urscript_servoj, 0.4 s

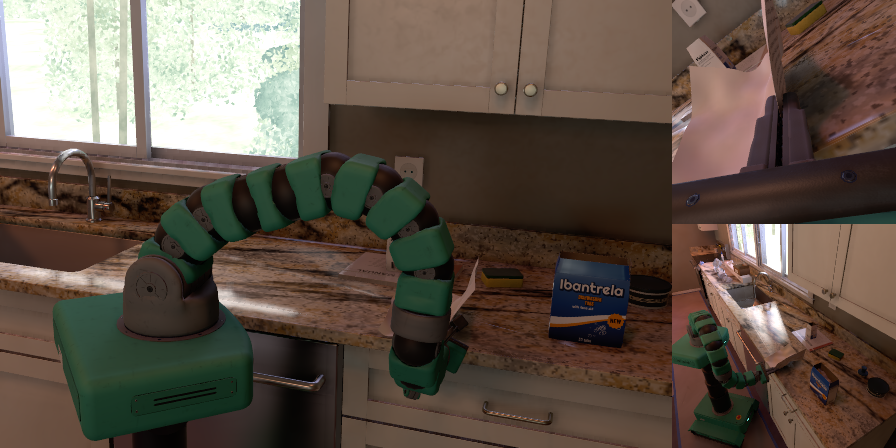R joints 39 24 2 29 94 29 15, 579 -57 34, 73 69 -1, 64 -68 -35, 2. Torso joints 421. Camera -260 -1191 619, 44 86 -26, 89 -45 3
servoj([0.6750, 0.4128, 0.0375, 0.4982, 1.6410, 0.5143, 0.2693])
rq_move(251)
set_torso([0.421])

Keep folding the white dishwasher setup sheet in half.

servoj([0.7227, 0.4092, -0.0375, 0.5003, 1.7219, 0.5335, 0.1750])
rq_move(255)
